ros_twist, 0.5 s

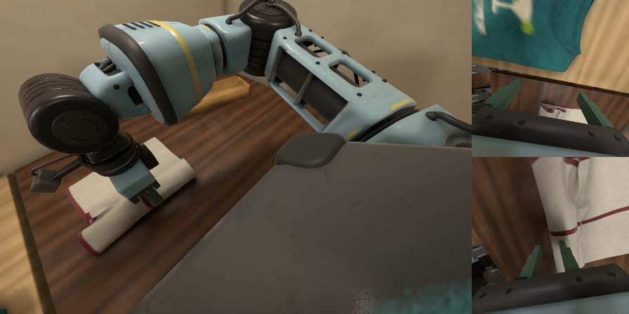R 425 -30 896, 0 0 -100, 100 -1 0, 35. L 433 255 965, 0 0 -100, 100 0 0, 110. Base. Camera 191 -54 1218, 42 -43 -80, -72 -69 0

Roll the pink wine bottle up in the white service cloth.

right_twist: {linear: {x: 0.063, y: -0.001, z: -0.009}, angular: {x: 0.00, y: 0.02, z: 0.00}}
right_gripper: {position: 0.035}
left_twist: {linear: {x: 0.000, y: 0.000, z: 0.000}, angular: {x: 0.00, y: 0.00, z: 0.00}}
left_gripper: {position: 0.110}
cmd_vel: {linear: {x: 0.000, y: 0.000}, angular: {z: 0.000}}
